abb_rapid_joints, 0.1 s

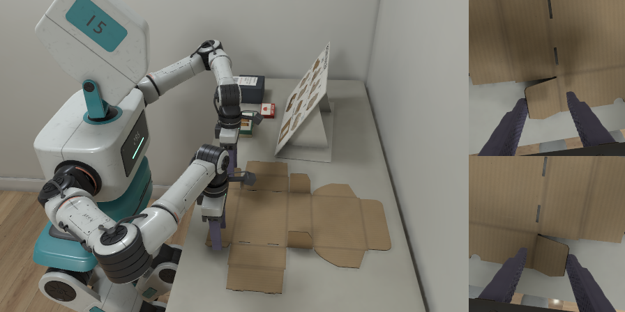R joints 109 45 -96 116 -74 88 -109, 388 -153 58, 0 6 -100, 0 -100 -6, 61. L joints 108 39 -95 114 -74 87 -105, 387 122 57, 0 -5 -100, 0 -100 5, 61. Torso joints 209. Base. Camera 548 -935 893, -11 80 -59, 99 12 -3
T_ROB_R: MoveAbsJ [108.7,44.7,-96.0,116.3,-73.8,87.6,-108.9], vmax, fine, tool0;
T_ROB_R: g_MoveTo 61.5;
T_ROB_L: MoveAbsJ [108.0,38.7,-95.2,114.4,-73.8,87.1,-105.0], vmax, fine, tool0;
T_ROB_L: g_MoveTo 61.4;
Set_torso [209.4];
Set_base [0.0,0.0,0.0];

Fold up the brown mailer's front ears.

T_ROB_R: MoveAbsJ [109.3,42.6,-94.8,114.8,-72.3,87.7,-108.0], vmax, fine, tool0;
T_ROB_R: g_MoveTo 46.7;
T_ROB_L: MoveAbsJ [108.7,36.5,-94.0,112.8,-72.4,87.3,-104.1], vmax, fine, tool0;
T_ROB_L: g_MoveTo 45.5;
Set_base [-0.2,0.0,0.0];
